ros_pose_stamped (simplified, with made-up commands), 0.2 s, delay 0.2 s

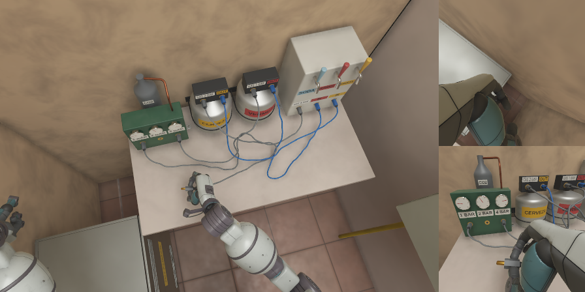R 646 -252 104, 44 32 -84, 64 -76 4, 4, tips 21 39 133, 28 69 134, 9 56 79. L 896 230 304, 68 -44 -58, 28 -58 77, 16, tips 24 -32 133, 25 -84 135, 9 -54 93. Base. Camera 363 -176 1243, 29 -23 -93, -63 -78 0
right_pose: {position: {x: 0.6461, y: -0.2516, z: 0.1041}, orientation: {x: -0.899, y: -0.335, z: -0.271, w: 0.077}}
right_gripper: {position: 0.0035}
right_thumb: {thumb_x: 0.0211, thumb_y: 0.0389, thumb_z: 0.1333}
right_index: {index_x: 0.0282, index_y: 0.0694, index_z: 0.1339}
right_middle: {middle_x: 0.0090, middle_y: 0.0563, middle_z: 0.0785}
left_pose: {position: {x: 0.8959, y: 0.2305, z: 0.3044}, orientation: {x: 0.843, y: 0.286, z: 0.284, w: 0.358}}
left_gripper: {position: 0.0165}
left_thumb: {thumb_x: 0.0241, thumb_y: -0.0322, thumb_z: 0.1332}
left_index: {index_x: 0.0254, index_y: -0.0841, index_z: 0.1350}
left_middle: {middle_x: 0.0088, middle_y: -0.0541, middle_z: 0.0927}
base: {forward: 0.0000, left: 0.0000, turn_left: 0.000}

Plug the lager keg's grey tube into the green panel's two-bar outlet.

right_pose: {position: {x: 0.6940, y: -0.2501, z: 0.1078}, orientation: {x: -0.942, y: -0.188, z: -0.276, w: 0.016}}
right_gripper: {position: 0.0000}
right_thumb: {thumb_x: 0.0268, thumb_y: 0.0614, thumb_z: 0.1216}
right_index: {index_x: 0.0313, index_y: 0.0516, index_z: 0.1230}
right_middle: {middle_x: 0.0090, middle_y: 0.0564, middle_z: 0.0786}
left_pose: {position: {x: 0.8960, y: 0.2305, z: 0.3039}, orientation: {x: 0.843, y: 0.286, z: 0.283, w: 0.358}}
left_thumb: {thumb_x: 0.0240, thumb_y: -0.0322, thumb_z: 0.1332}
left_index: {index_x: 0.0254, index_y: -0.0840, index_z: 0.1349}
left_middle: {middle_x: 0.0088, middle_y: -0.0541, middle_z: 0.0928}
base: {forward: 0.0000, left: -0.0001, turn_left: 0.000}
